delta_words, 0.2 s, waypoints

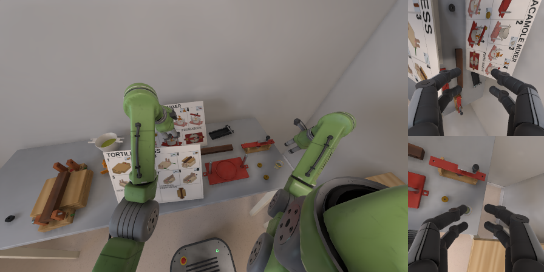R 439 522 419, 9 91 41, 88 -26 39, 29, tips 18 -23 146, 18 23 146, -18 23 146, -18 -24 147. L -136 404 427, 7 84 54, -20 -52 83, 53, tips 19 34 147, 18 -34 147, -18 -35 146, -18 34 146. Base. Camera 743, 0 74 68, 100 0 0

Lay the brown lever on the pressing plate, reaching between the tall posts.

R right 0t500500500i500500500m500500500r500500500 L right 0 open 1t500500500i500500500m500500500r500500500 B515447500
